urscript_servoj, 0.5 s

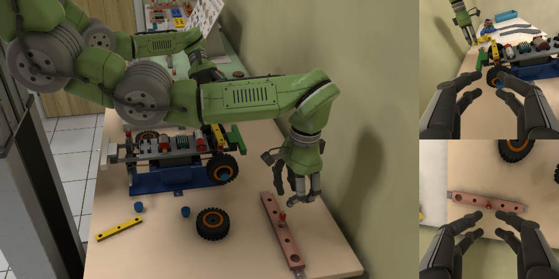R joints 10 8 46 43 41 -120 -72, 559 -282 115, -1 0 -100, -22 98 0, 22, tips 19 -19 146, 18 19 147, -18 18 146, -18 -19 147. L joints 18 -25 54 56 106 -121 16, 441 79 161, 12 -90 -42, -97 0 -26, 26, tips 18 21 147, 18 -21 146, -18 -21 147, -18 21 146. Torso joints 822. Base. Camera 281 -809 670, 14 80 -58, 99 -17 0
servoj([0.1746, 0.1319, 0.7956, 0.7566, 0.7104, -2.0869, -1.2540]) # right
rq_move(211) # right
set_thumb([0.019, -0.019, 0.146]) # right
set_index([0.018, 0.019, 0.147]) # right
set_middle([-0.018, 0.018, 0.146]) # right
set_ring([-0.018, -0.019, 0.147]) # right
servoj([0.3169, -0.4313, 0.9489, 0.9798, 1.8420, -2.1123, 0.2829]) # left
rq_move(203) # left
set_thumb([0.018, 0.021, 0.147]) # left
set_index([0.018, -0.021, 0.146]) # left
set_middle([-0.018, -0.021, 0.147]) # left
set_ring([-0.018, 0.021, 0.146]) # left
set_torso([0.822])
set_base([0.000, 0.000, 0.0000])

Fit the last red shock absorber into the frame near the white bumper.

servoj([0.1751, 0.1359, 0.7655, 0.7609, 0.6852, -2.0377, -1.2769]) # right
set_thumb([0.019, -0.018, 0.146]) # right
set_ring([-0.018, -0.018, 0.146]) # right
servoj([0.3166, -0.4290, 0.9478, 0.9776, 1.8425, -2.1126, 0.2827]) # left
set_index([0.018, -0.020, 0.146]) # left
set_base([0.000, 0.000, 0.0002])
